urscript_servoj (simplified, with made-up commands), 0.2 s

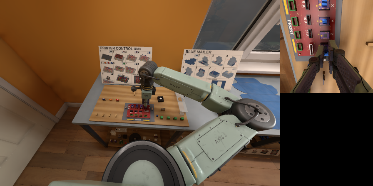R joints 66 94 -81 129 -81 94 -25, 591 -7 76, 0 0 -100, 100 -1 0, 8. Torso joints 590. Base. Head 4 48. Camera 234 6 568, 67 5 -74, 7 -100 0
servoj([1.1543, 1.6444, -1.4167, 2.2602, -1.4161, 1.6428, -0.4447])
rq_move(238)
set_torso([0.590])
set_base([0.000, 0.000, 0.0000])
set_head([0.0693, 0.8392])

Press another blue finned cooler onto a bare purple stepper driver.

servoj([1.1496, 1.6402, -1.4259, 2.2700, -1.4251, 1.6367, -0.4487])
rq_move(255)
set_base([0.000, 0.000, -0.0004])
